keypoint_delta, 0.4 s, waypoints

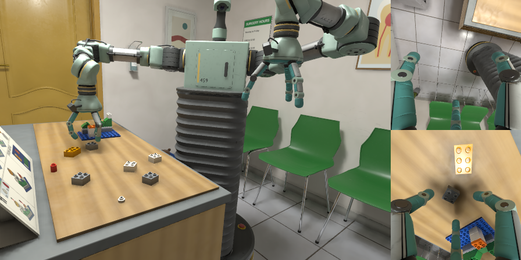R -381 239 824, 0 100 0, -80 0 60, 83, tips 0 -55 147, 40 23 147, -40 23 147. L 219 49 610, 0 100 0, -97 0 22, 142, tips 0 82 147, 71 -41 147, -71 -41 147. Base. Camera 298, 1 23 97, 100 -6 0

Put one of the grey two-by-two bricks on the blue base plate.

R500503501475499517524500479t500516500i487493500m513492500 L500500500500500500500500500 B500500500
